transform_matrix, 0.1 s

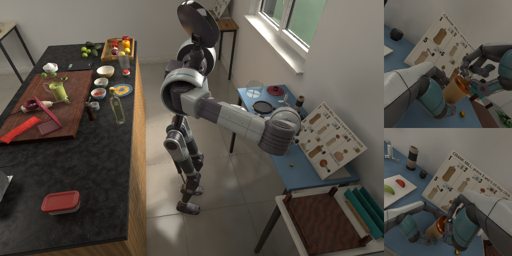R 652 -8 987, 0 -1 -100, 92 38 -1, 5, tips 24 40 133, 29 75 136, 8 56 79. L 647 2 914, 41 -88 -26, -91 -42 1, 46, tips 23 -23 153, 34 -89 155, 9 -89 154. Base. Camera 217 -1126 2036, -12 71 -69, 99 17 0
right matrix: -0.383 0.924 -0.004 0.652 0.924 0.383 -0.007 -0.008 -0.004 -0.006 -1.000 0.987; gripper: 0.005; thumb: 0.024 0.040 0.133; index: 0.029 0.075 0.136; middle: 0.008 0.056 0.079
left matrix: 0.114 -0.906 0.408 0.647 -0.230 -0.424 -0.876 0.002 0.966 0.006 -0.257 0.914; gripper: 0.046; thumb: 0.023 -0.023 0.153; index: 0.034 -0.089 0.155; middle: 0.009 -0.089 0.154
base: 0.000 0.000 0.000

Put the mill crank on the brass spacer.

right matrix: -0.386 0.922 -0.007 0.651 0.922 0.386 -0.006 -0.008 -0.003 -0.009 -1.000 0.987; gripper: 0.000; thumb: 0.025 0.049 0.129; index: 0.029 0.065 0.131; middle: 0.008 0.056 0.078
left matrix: 0.114 -0.907 0.405 0.647 -0.231 -0.421 -0.877 0.002 0.966 0.007 -0.257 0.912; gripper: 0.031; thumb: 0.023 -0.041 0.150; index: 0.033 -0.079 0.153; middle: 0.008 -0.080 0.152
